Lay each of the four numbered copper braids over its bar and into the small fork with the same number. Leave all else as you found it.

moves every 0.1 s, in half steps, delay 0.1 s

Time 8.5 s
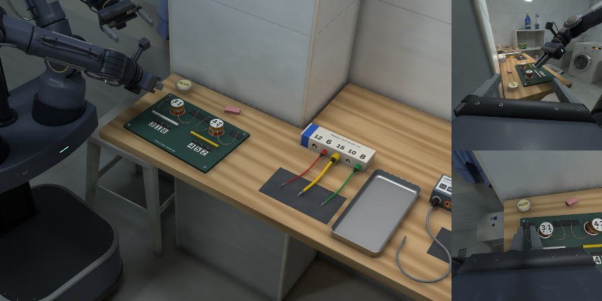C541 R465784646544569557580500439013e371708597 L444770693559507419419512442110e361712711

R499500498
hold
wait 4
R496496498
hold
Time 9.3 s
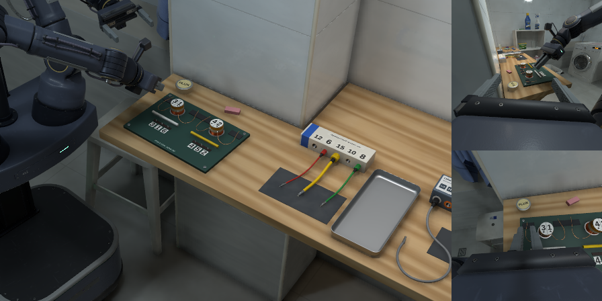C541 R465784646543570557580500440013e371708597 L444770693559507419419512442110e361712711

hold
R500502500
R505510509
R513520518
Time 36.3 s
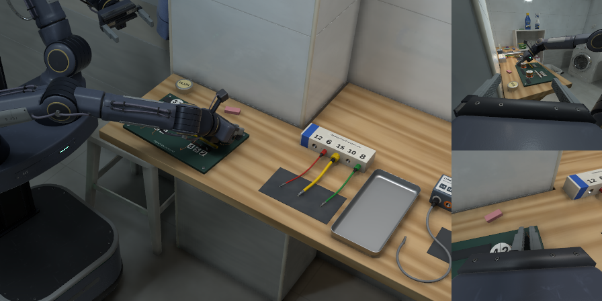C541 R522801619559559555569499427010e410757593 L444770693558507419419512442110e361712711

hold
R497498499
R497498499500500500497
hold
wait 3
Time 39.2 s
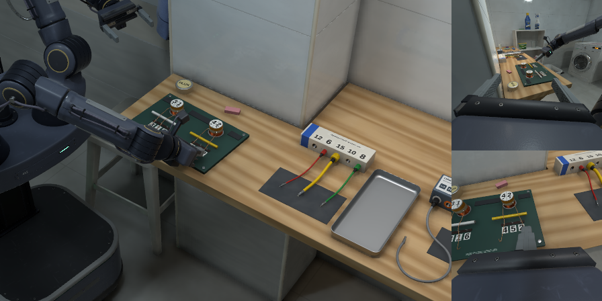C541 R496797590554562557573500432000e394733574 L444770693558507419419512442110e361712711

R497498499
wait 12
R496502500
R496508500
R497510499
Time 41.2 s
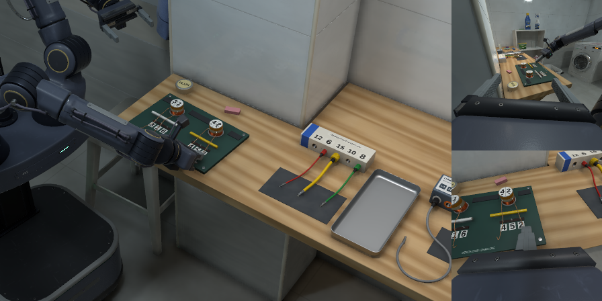C541 R496800590554562558573500432000e394734574 L444770693558507419419512442110e361712711

R497504499
R497502499
hold
R498500501
hold
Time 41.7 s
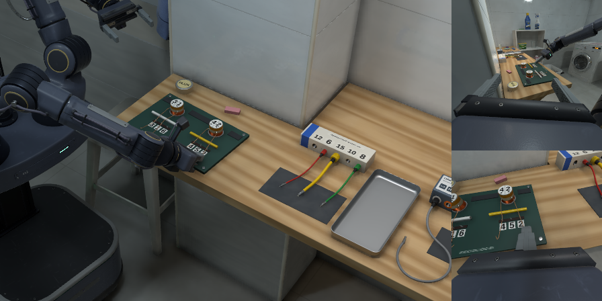C541 R496801590554561558573500432000e394734574 L444770693558507419419512442110e361712711

R499500503
R499498503
hold
hold
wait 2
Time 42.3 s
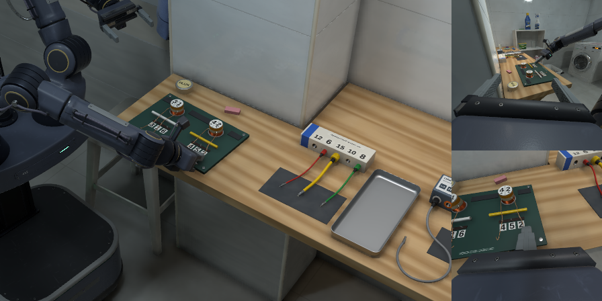C541 R496801591554562557573500432000e395734574 L444770693558507419419512442110e361712711

R498498501
R497498502
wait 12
R498500501500500500514
hold
hold
hold
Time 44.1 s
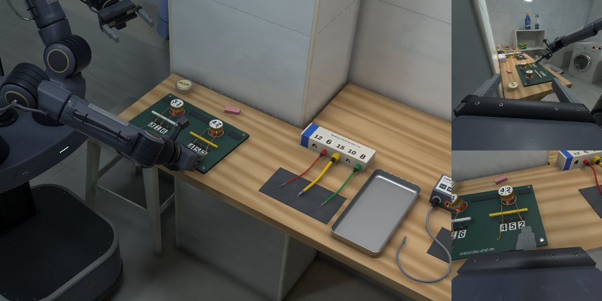C541 R496801591554562557573500432000e395734574 L444770693558507419419512442110e361712711

R497498499
hold
R497496499
R496486500
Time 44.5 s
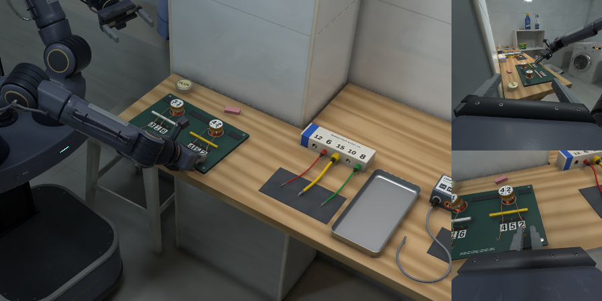C541 R496801591554562558573500432014e395734574 L444770693558507419419512442110e361712711

R490472499
R474454500
R455442499500500500526
R439442500
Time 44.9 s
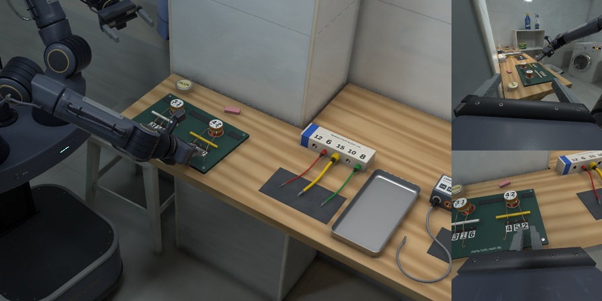C541 R491792591554562557573500432014e389727574 L444770693558507419419512442110e361712711

R430450501
R433462501
R442472501
R458482500
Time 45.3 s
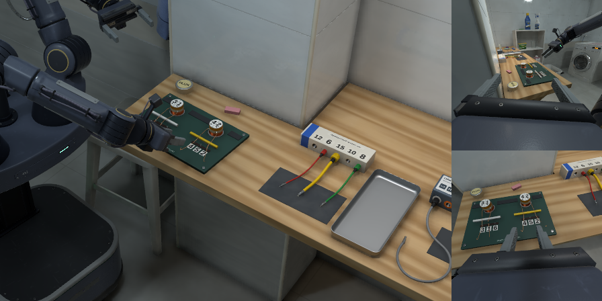C541 R477784591554562557573500431040e376716574 L444770693558507419419512442110e361712711

R474488500
R487494498
R494498499
hold
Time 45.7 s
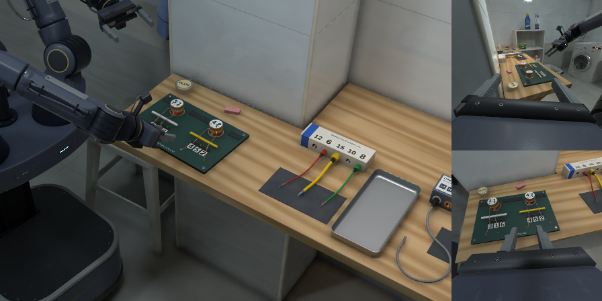C541 R474782591554562557573500432040e373714574 L444770693558507419419512442110e361712711

hold
hold
hold
hold
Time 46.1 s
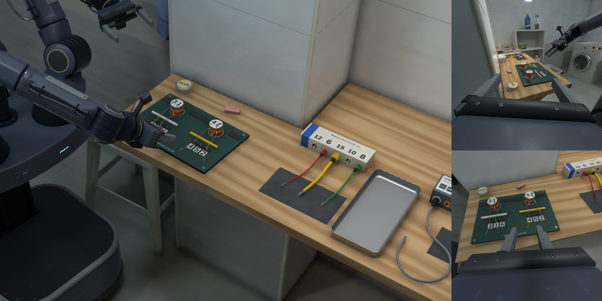C541 R474782591554562557573500432040e373714574 L444770693558507419419512442110e361712711

hold
hold
hold
hold
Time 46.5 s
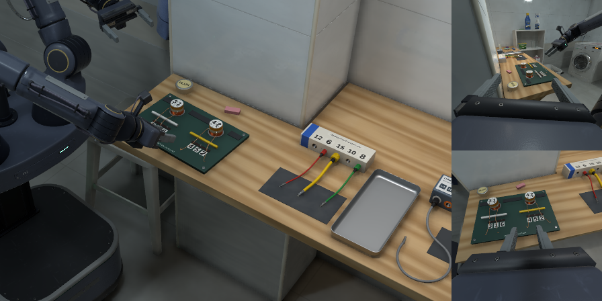C541 R474782591554562557573500432040e373714574 L444770693558507419419512442110e361712711

done
